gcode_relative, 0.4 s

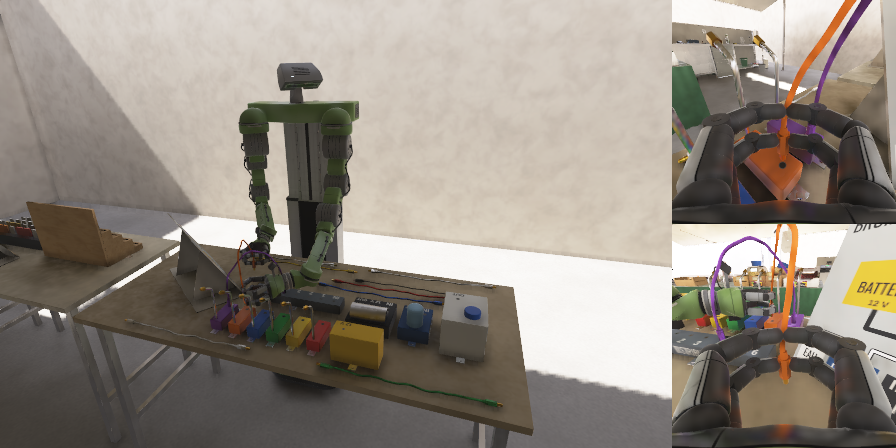R 456 -58 109, 97 23 -5, 23 -97 0, 0, tips 19 -8 129, 18 6 130, -18 12 129, -18 -12 129. L 686 26 106, 63 -78 -8, -78 -63 0, 0, tips 19 9 130, 18 -6 129, -18 -12 129, -18 12 129. Base. Camera 1669 706 827, -88 -29 -38, -30 95 -3

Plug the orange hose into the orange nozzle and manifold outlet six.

T2 G91 G1 X0.7 Y-0.7 Z-15.1 A-0.3 B0.4 C0.0 S0.0
